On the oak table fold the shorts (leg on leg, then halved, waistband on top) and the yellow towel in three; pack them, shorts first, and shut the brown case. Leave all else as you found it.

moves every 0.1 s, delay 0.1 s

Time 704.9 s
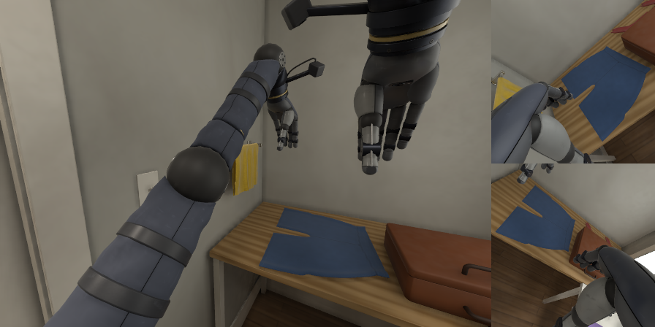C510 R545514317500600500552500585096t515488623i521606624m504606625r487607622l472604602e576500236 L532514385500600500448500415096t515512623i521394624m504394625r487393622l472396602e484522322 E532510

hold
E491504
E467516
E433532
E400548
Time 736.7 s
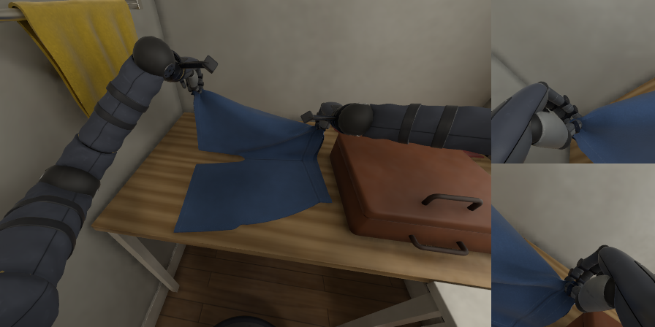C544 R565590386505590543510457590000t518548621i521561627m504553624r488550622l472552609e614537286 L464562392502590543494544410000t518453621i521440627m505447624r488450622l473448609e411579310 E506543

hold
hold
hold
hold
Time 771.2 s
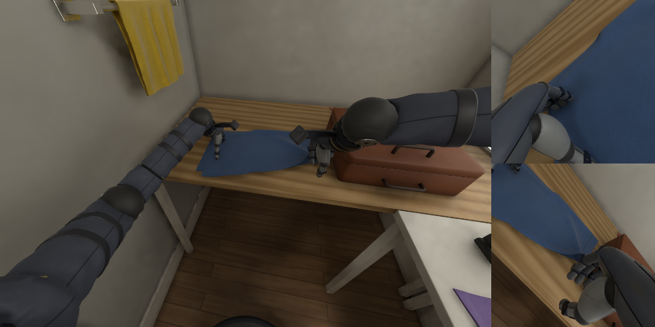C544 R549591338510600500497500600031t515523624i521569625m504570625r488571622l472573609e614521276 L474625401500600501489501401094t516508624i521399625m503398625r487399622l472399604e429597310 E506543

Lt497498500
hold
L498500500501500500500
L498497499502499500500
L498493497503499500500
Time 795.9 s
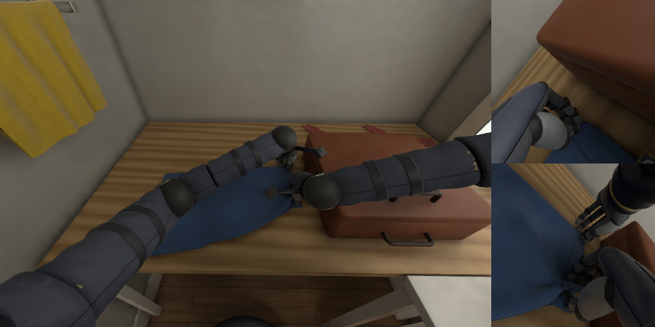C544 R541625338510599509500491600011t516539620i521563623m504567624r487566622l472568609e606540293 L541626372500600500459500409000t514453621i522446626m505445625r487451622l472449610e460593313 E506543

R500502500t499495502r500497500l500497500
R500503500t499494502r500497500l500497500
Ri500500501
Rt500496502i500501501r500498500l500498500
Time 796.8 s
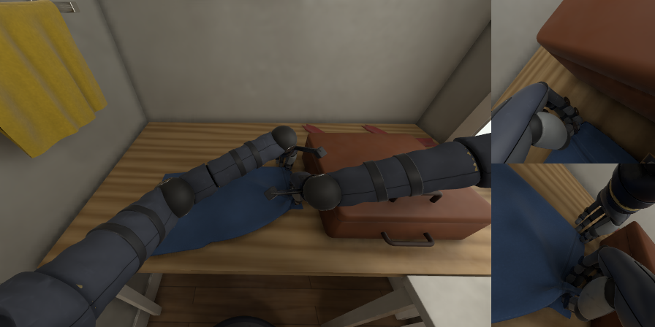C544 R541625338510599510500490600018t515532623i521563625m504567625r487565622l472567609e606541293 L541626372500600500459500409000t514453621i522446626m505445625r487451622l472449610e460593313 E506543

R500504500t499492501i500506501
Rt499494502i500504501m500499500r500498500l500499500
Rt500496501m500499500r500496500l500497500
Rt501503500i500498500r500494500l500494500
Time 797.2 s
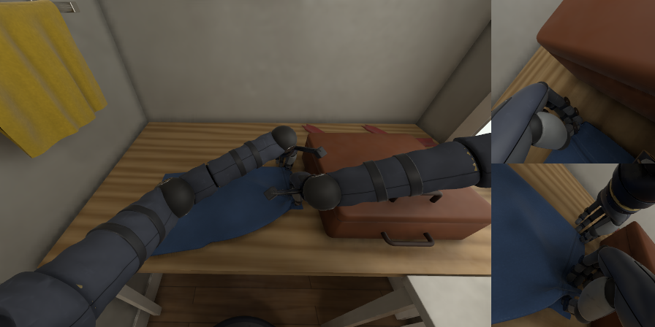C544 R541625338510599510500490600021t515530624i521566625m504567625r487567622l472569609e606541294 L541626372500600500459500409000t514453621i522446626m505445625r487451622l472449610e460593313 E506543

Rt501509498i500494499m500497499
Rt502516495i500491497m500495498
Rt502519493i500489496m500494498r500498500l500498500
Rt502520491i500486496m500493498r500498500l500498500
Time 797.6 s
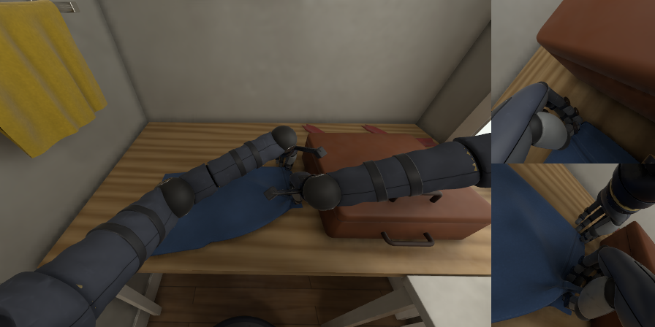C544 R541626338510599510500490600006t516541621i521561624m504563624r487562622l472564609e606541294 L541626372500600500459500409000t514453621i522446626m505445625r487451622l472449610e460593313 E506543

Rt502515494
Rt503522488i499483493m500492497l500498500
R500504499t503522488i499483493r500498500l500498500
Rt503524486i499480492m501491497r500497500l500497500
Rt503523487i499481493
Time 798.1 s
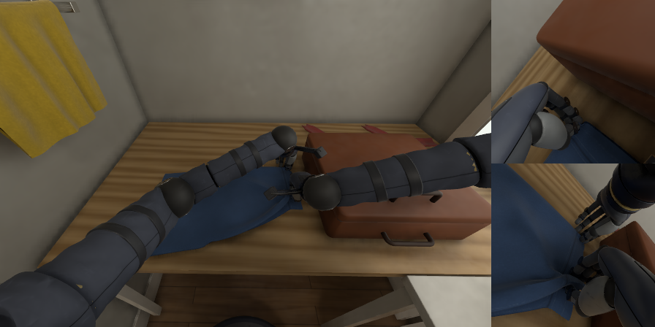C544 R541626338510599510500490600000t516546620i522560624m504561624r487559622l472561609e606541294 L541626372500600500459500409000t514453621i522446626m505445625r487451622l472449610e460593313 E506543

R500504500t504526485i498479492m501490497
Ri497478491m500490496r500499500l500499500
Rt504527484m500489496r500498500l500498500
R500504499t504527484i496478491
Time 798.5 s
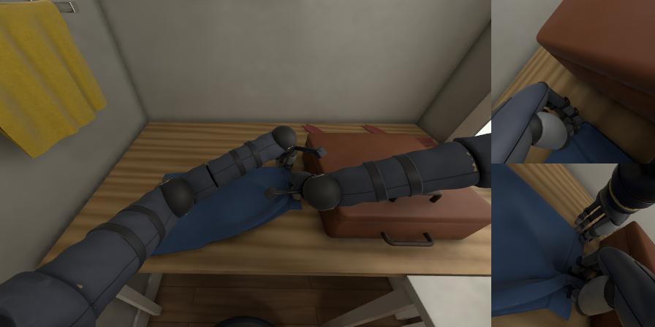C544 R541626338510599510500490599000t517547619i525560625m504559624r487556622l472558609e606541294 L541626372500600500459500409000t514453621i522446626m505445625r487451622l472449610e460593313 E506543

Rm501490496r500498500
Rt503526484i492478491m501490495l501499500
Rt503526484i489480492m500489495r500498500l501498500
hold
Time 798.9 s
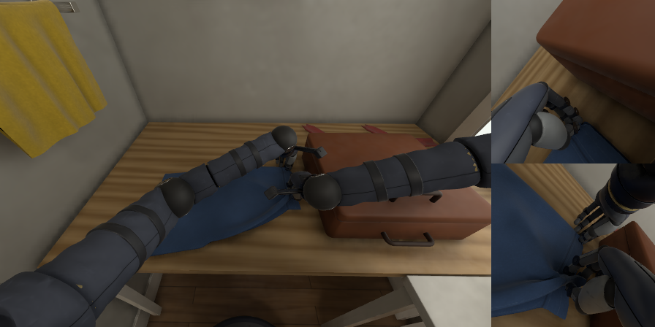C544 R541625338509599510500490599000t516549619i528558625m504558624r487554622l473556609e606541293 L541626372500600500459500409000t514453621i522446626m505445625r487451622l472449610e460593313 E506543

R500504499t504526484i492478490
Ri497474488m502489495r500499500l500499500
hold
hold
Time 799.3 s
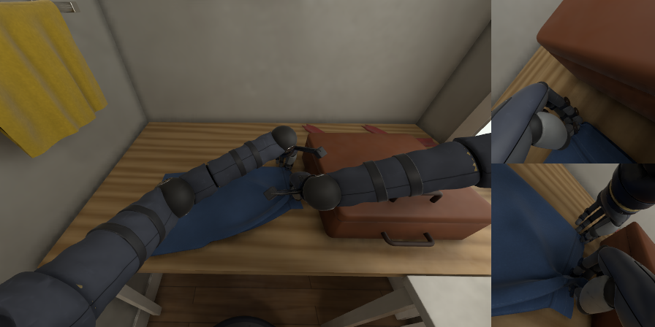C544 R541625338510599510500490600000t514550619i523561626m503558625r487553622l473555609e606541294 L541626372500600500459500409000t514453621i522446626m505444625r487451622l472449610e460593313 E506543

hold
R500502500t505520489i496478491m501490496
R500503500t504516492i496480492m501491496
R500502500t503509496i497484494m501494497r500502500l500502500
R501501500t502494503i499493498m501499499r500506500l500506500
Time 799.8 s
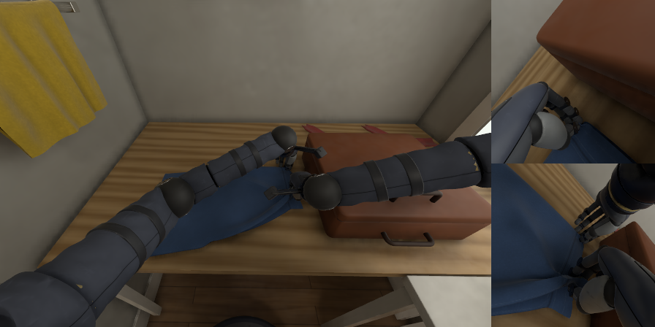C544 R541625338510599510500490600000t514550619i522561626m504558625r487553622l473555609e606540293 L541626372500600500459500409000t514453621i522446626m505444625r487451622l472449610e460593313 E506543

R501500500t501480505i499504499m500507500r501508499l500509500
R501499500t501482505i499500499m500503500r500507500
R501498500500501501500t501479503i499507500m500509501r500510500l500509500
R501498500t501492501i499505500m500503500r500506501l500505500
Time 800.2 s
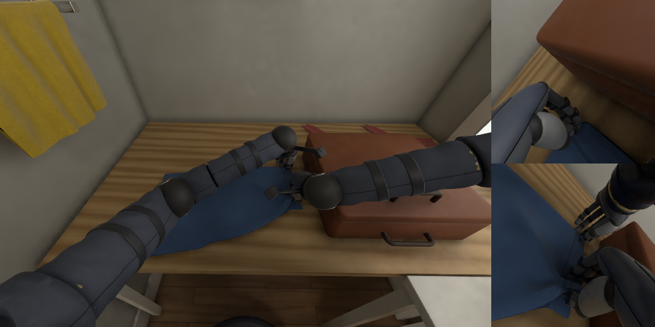C544 R541625338510599509500491600015t515532624i521562625m504563625r488561621l473564609e607540293 L541626372500600500459500409000t514453621i522446626m505444625r487451622l472449610e460593313 E506543

R502498500500500501500t500494500i499508500m500506500r500507500l500507500
R502498499500500502500t500499500i500503500m500502500r500503500l500503500
Rt500497500i501504500m500505500r500505500l500505500
R501499500500500501500
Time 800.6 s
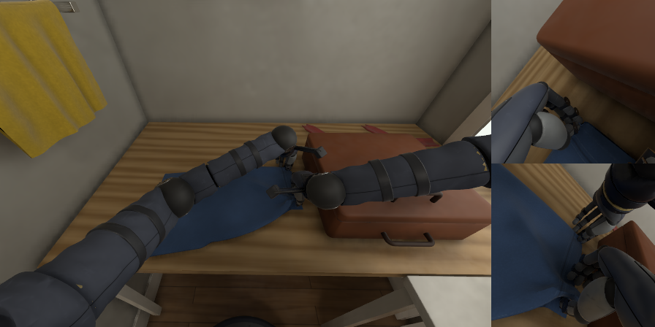C544 R542624337507599509501490600030t515525625i521570625m504569625r488569622l473571609e608540292 L541626372500600500459500409000t514453621i522446626m505445625r487451622l472449610e460593313 E506543

hold
R500501501t500499500
R500503500
R500505500
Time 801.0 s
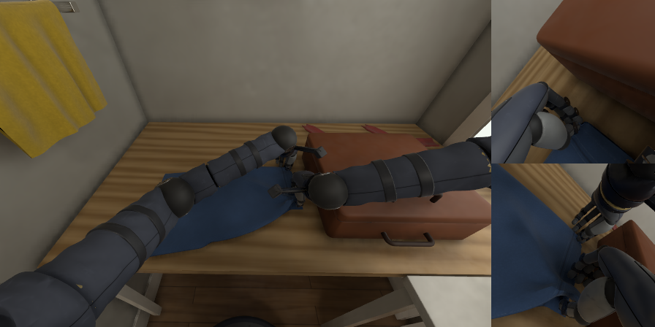C544 R542624337507599509501490600034t515523625i521572625m504572625r488572622l473574609e609540291 L541626372500600500459500409000t514453621i522446626m505445625r487451622l472449610e460593313 E506543

R500505500
R500505501
R501504501
hold
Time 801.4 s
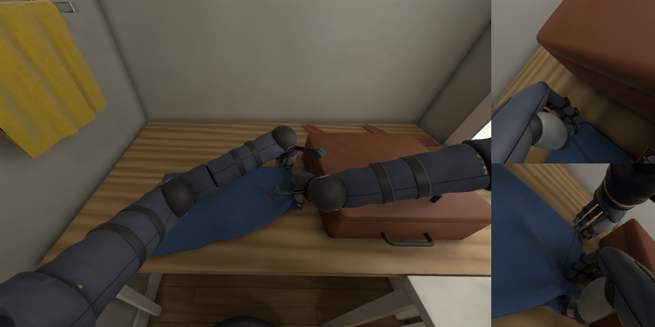C544 R542625337507599510501490600034t515523625i521572625m504572625r488572622l473574609e608541292 L541626372500600500459500409000t514453621i522446626m505445625r487451622l472449610e460593313 E506543

R501504501
Rt500499500i499499501
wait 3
Ri500500499
R501503500t501499500
hold
hold
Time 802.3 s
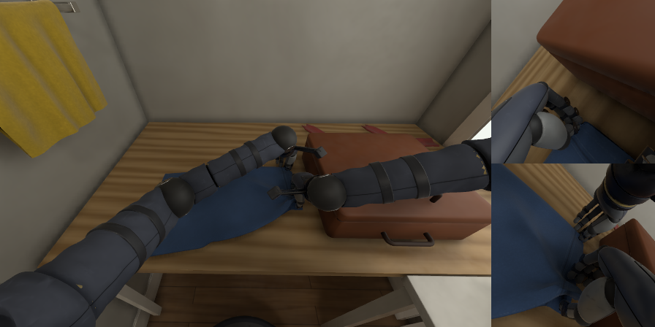C544 R542625337507599509500490600034t515522624i521571625m504572625r488572622l473574609e608541292 L541626372500600500459500409000t514453621i522446626m505445625r487451622l472449610e460593313 E506543

Ri501500500
R501504500
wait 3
Rt501499501
R500503501
hold
Ri499500501
hold
hold
R501504500
Rt501501500i500497499r500498500l500498500
R501503501t501502500i500498499m500498500l500499500
R501503502t500503500i500497500m500496500r500497500l500497500
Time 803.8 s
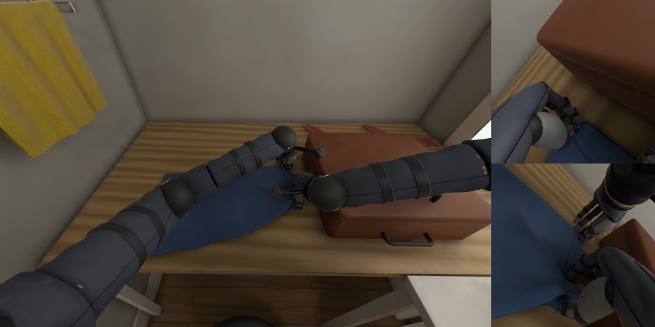C544 R542625337507599509500491600033t515523625i521570626m504572625r488571622l472573609e609541292 L541626372500600500459500409000t514453621i522446626m505445625r487451622l472449610e460593313 E506543

R501503503501500500500t501509498i500495499m500498499r500495500l500494500
R500503503502500500500t502520495i500489498m500496499r500494500
Rt503529490i500484495m500493498r500495500l500495500
R500502502501500500500t503529487i500483494m501491497
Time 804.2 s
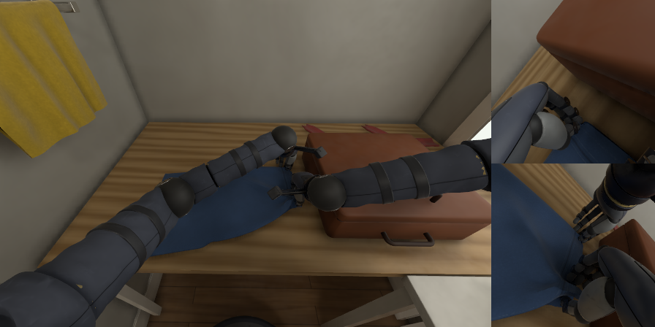C544 R542626338507599511501489599014t516536622i521563624m504567624r488565622l472567609e608542292 L541626372500600500459500409000t514453621i522446626m505445625r487451622l472449610e460593313 E506543

R501502502502500500500t502519491i500485495m501492498r500497500l500497500
R501503502t502513495i499486496r500497500l500497500
R500503502502500500500t501512495r500497500l500497500
R500503503502500500500t501513495i499485496m500495499r500496500l500496500
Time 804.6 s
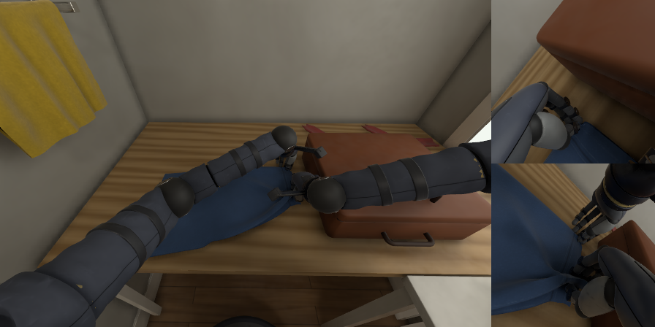C544 R542626339507599514500486599000t517546619i521560624m505561623r488561622l472563609e608543292 L541626372500600500459500409000t514453621i522446626m505445625r487451622l472449610e460593313 E506543

R501503503502500500500t501512495r500496500
R501503503502500500500t501510496i499487495l500497500
Rt500507498i499489497m500497500r500497500l500497500
Rt500503500i499491497m500498500
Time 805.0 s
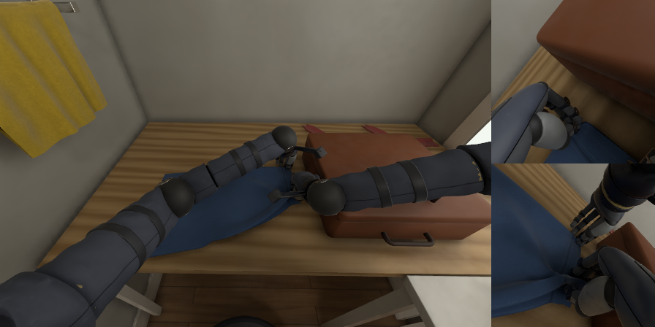C544 R542626340506598517500483599000t517545620i521559625m505559624r488557622l472559609e609544293 L541626372500600500459500409000t514453621i522446626m505445625r487451622l472449610e460593313 E506543

Rt500500501i500493498m500499500
Rt499498501i500494498r500499500l501499500
Rt499496502i500496499m500500501
Rt499496502i500497499m500501501
Rt500495502
R501504500i500498500r500499500l500499500
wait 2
Rt500501500i499496499m500499500
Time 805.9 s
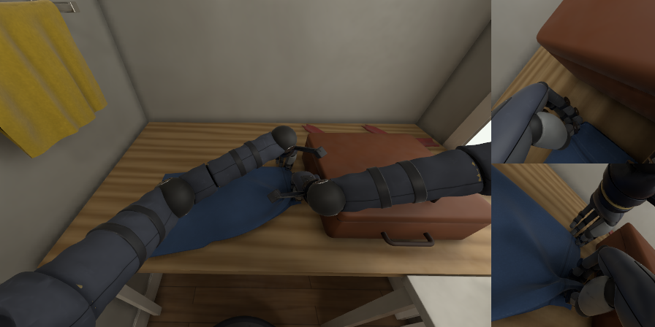C544 R542626340506598517500483598003t515541622i521558625m504559625r488554622l473556609e609544292 L541626372500600500459500409000t514453621i522446626m505445625r487451622l472449610e460593313 E506543

Rt501505499i499494498m500498499
Rt502512495i499490496m500496498
Rt503521490i499485494m500493497
R501503500t505532482i499478490m500490496r500499500
Rt505533480i499477489
R501504501m500491496l500499500
Rt505532480i498475489m501491496r500499500l500498500
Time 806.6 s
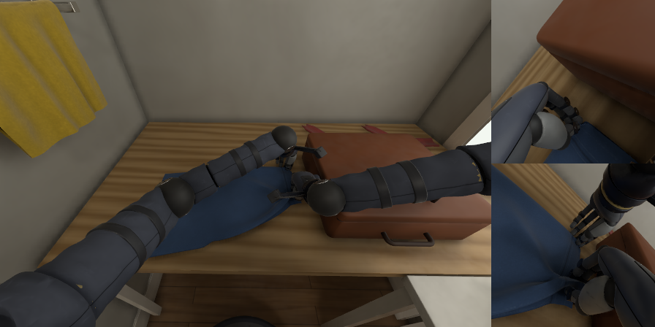C544 R542626340506598517500483598000t515545621i521558625m504555624r488553622l473555609e609544292 L541626372500600500459500409000t514453621i522446626m505445625r487451622l472449610e460593313 E506543

Rt505532480
Rr500499500
R501504500t505532481i497475488m500491496r500499500l500499500
Rr500499500
Rr500499500l500499500
Rt506532480i498474488m501490496r500499500l500499500
Ri498473488r500499500
R501503501r500499500l500499500 L499502501
